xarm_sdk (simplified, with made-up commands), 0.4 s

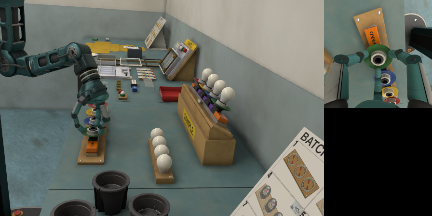R 365 -98 878, 0 0 -100, -82 57 0, 55, tips 0 -35 153, 31 18 153, -31 18 153. Base. Camera 612 -1066 1318, -2 94 -34, 100 5 7
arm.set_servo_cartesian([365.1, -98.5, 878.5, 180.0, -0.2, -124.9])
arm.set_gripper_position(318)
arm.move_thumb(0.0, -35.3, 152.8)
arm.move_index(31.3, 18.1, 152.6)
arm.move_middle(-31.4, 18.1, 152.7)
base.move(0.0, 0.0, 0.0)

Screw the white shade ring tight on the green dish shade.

arm.set_servo_cartesian([365.3, -98.2, 873.4, 180.0, -0.2, -124.9])
arm.set_gripper_position(114)
arm.move_thumb(0.0, -21.0, 152.8)
arm.move_index(16.6, 9.9, 152.6)
arm.move_middle(-19.0, 11.4, 153.0)
base.move(0.1, 0.0, 0.0)
